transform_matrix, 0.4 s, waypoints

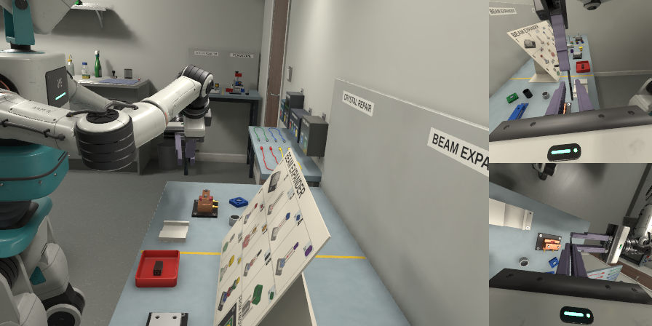R 477 -24 194, 0 58 -82, 0 82 58, 4. L 470 14 158, -1 -93 -36, -100 1 0, 24. Base. Camera 390 -1026 497, 23 92 -31, 97 -22 6
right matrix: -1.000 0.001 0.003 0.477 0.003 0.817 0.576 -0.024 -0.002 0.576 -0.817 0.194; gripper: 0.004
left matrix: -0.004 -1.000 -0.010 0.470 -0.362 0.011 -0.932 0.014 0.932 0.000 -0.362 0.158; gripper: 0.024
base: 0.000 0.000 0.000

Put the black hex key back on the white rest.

right gripper: 0.000
left matrix: -0.001 -1.000 -0.002 0.470 -0.362 0.002 -0.932 0.009 0.932 0.000 -0.362 0.156; gripper: 0.001
